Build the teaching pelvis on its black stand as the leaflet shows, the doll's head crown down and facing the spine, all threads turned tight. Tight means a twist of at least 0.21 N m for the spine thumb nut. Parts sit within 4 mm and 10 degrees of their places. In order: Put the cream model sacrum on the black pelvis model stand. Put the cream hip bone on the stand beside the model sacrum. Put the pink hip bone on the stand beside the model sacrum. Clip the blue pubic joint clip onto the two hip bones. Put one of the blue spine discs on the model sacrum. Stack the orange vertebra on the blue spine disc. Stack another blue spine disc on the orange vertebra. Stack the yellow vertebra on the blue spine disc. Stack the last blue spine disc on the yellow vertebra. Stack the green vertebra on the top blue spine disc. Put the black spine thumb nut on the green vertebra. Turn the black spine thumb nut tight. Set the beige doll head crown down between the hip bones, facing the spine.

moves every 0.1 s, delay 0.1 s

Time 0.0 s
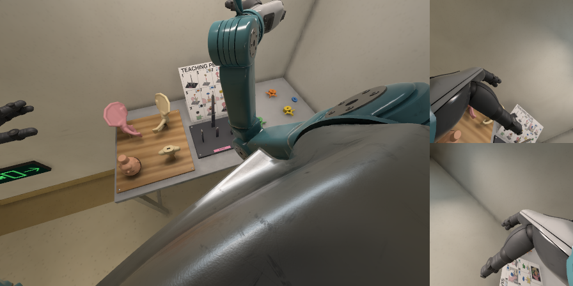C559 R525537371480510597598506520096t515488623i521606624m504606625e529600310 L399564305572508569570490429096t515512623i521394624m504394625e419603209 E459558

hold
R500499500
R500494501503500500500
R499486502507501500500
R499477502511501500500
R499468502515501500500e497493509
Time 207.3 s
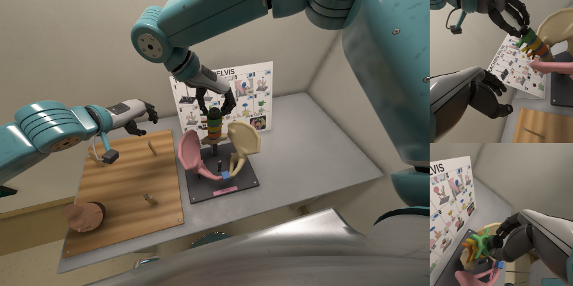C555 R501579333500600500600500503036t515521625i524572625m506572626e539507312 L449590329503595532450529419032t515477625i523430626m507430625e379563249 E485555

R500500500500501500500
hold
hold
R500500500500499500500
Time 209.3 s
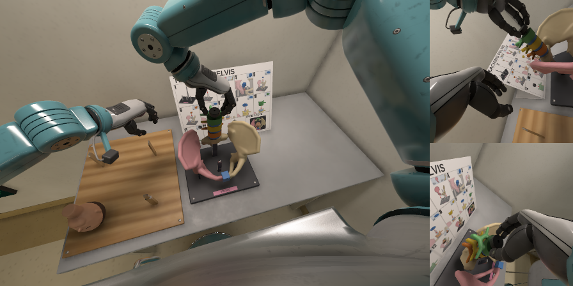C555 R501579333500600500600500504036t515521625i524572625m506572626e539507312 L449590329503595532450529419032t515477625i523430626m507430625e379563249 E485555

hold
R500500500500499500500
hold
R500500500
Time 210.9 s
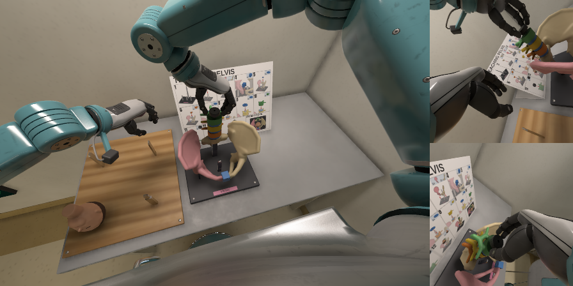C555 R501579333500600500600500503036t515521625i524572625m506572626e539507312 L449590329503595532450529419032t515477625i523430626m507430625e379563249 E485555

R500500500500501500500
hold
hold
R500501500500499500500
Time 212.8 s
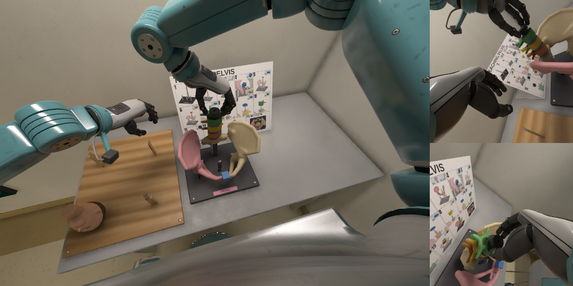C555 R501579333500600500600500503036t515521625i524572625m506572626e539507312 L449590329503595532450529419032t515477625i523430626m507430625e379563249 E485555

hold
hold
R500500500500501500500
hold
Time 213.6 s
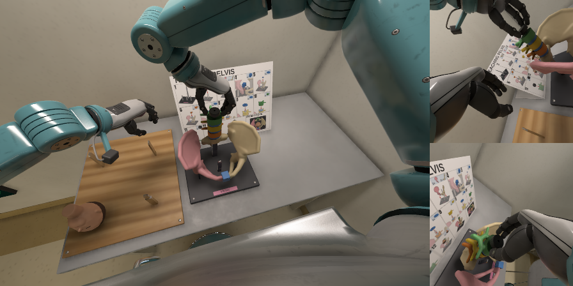C555 R501579333500600500600500503036t515521625i524572625m506572626e539507312 L449590329503595532450529419032t515477625i523430626m507430625e379563249 E485555

R500500500500501500500
hold
hold
R500500500500499500500
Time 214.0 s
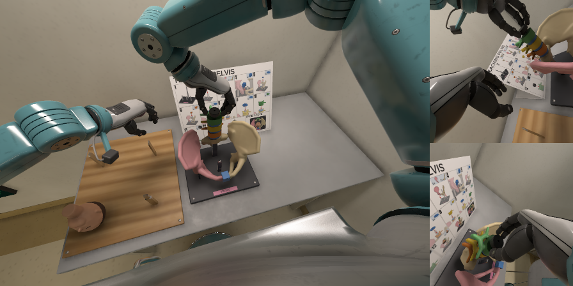C555 R501579333500600500600500503036t515521625i524572625m506572626e539507312 L449590329503595532450529419032t515477625i523430626m507430625e379563249 E485555

hold
hold
R500500500500501500500
hold
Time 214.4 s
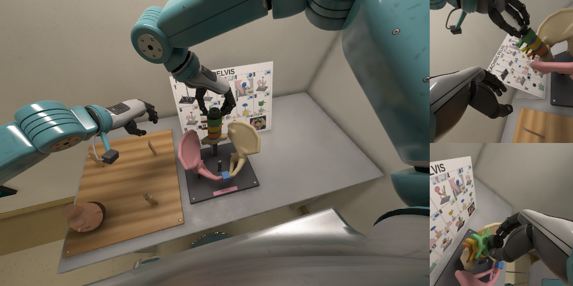C555 R501579333500600500600500504036t515521625i524572625m506572626e539507312 L449590329503595532450529419032t515477625i523430626m507430625e379563249 E485555

hold
R500500500500499500500
hold
hold
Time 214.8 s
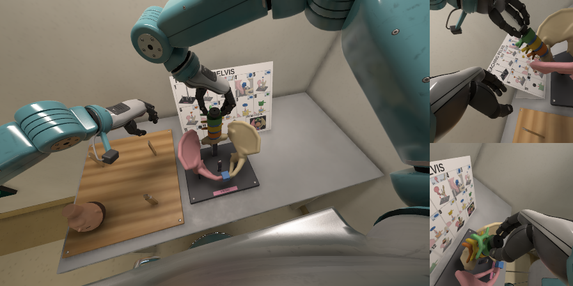C555 R501579333500600500600500503036t515521625i524572625m506572626e539507312 L449590329503595532450529419032t515477625i523430626m507430625e379563249 E485555

R500500500500501500500
hold
hold
R500500500500499500500
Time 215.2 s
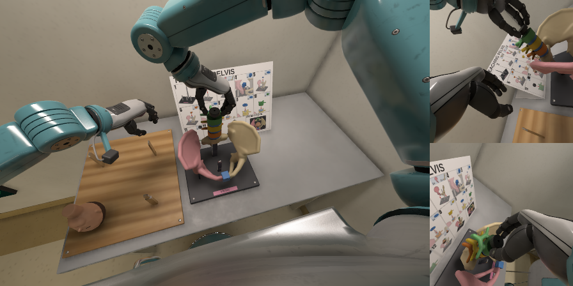C555 R501579333500600500600500503036t515521625i524572625m506572626e539507312 L449590329503595532450529419032t515477625i523430626m507430625e379563249 E485555

hold
hold
R500500500500501500500
hold
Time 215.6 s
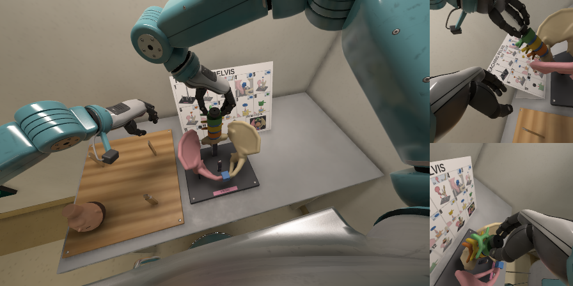C555 R501579333500600500600500504036t515521625i524572625m506572626e539507312 L449590329503595532450529419032t515477625i523430626m507430625e379563249 E485555

hold
R500500500500499500500
hold
hold
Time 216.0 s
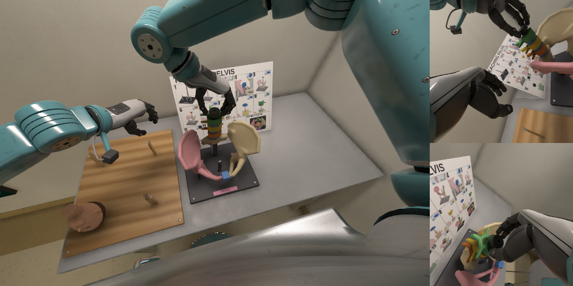C555 R501579333500600500600500503036t515521625i524572625m506572626e539507312 L449590329503595532450529419032t515477625i523430626m507430625e379563249 E485555

R500500500500501500500
hold
hold
R500500500500499500500
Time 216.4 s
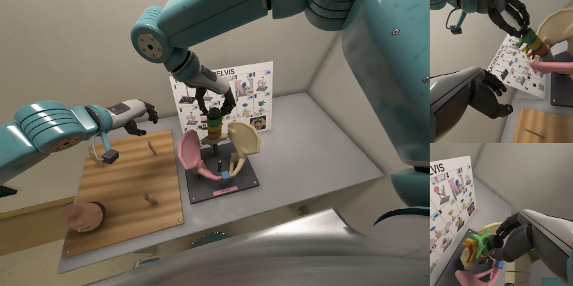C555 R501579333500600500600500503036t515521625i524572625m506572626e539507312 L449590329503595532450529419032t515477625i523430626m507430625e379563249 E485555

hold
hold
R500500500500501500500
hold
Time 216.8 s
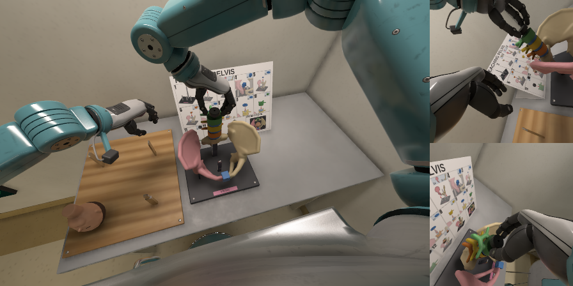C555 R501579333500600500600500504036t515521625i524572625m506572626e539507312 L449590329503595532450529419032t515477625i523430626m507430625e379563249 E485555

hold
R500500500500499500500
hold
hold
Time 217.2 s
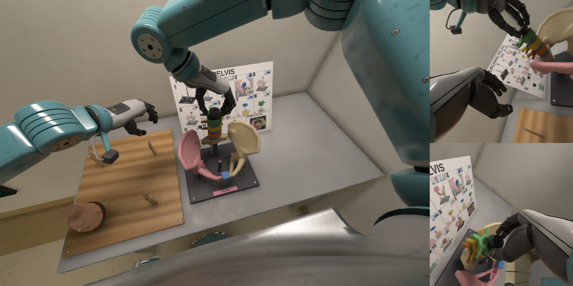C555 R501579333500600500600500503036t515521625i524572625m506572626e539507312 L449590329503595532450529419032t515477625i523430626m507430625e379563249 E485555

R500500500500501500500
hold
hold
R500500500500499500500
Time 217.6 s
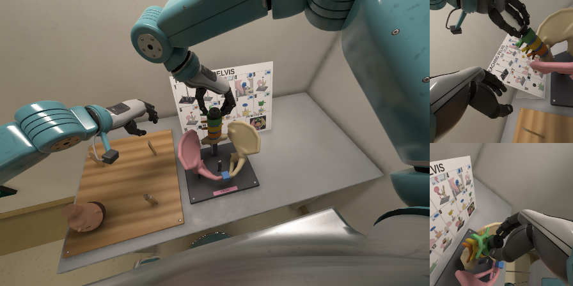C555 R501579333500600500600500503036t515521625i524572625m506572626e539507312 L449590329503595532450529419032t515477625i523430626m507430625e379563249 E485555

hold
hold
R500500500500501500500
hold
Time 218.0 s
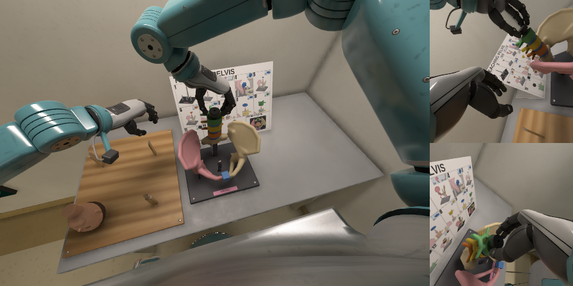C555 R501579333500600500600500504036t515521625i524572625m506572626e539507312 L449590329503595532450529419032t515477625i523430626m507430625e379563249 E485555

hold
R500500500500499500500
hold
hold
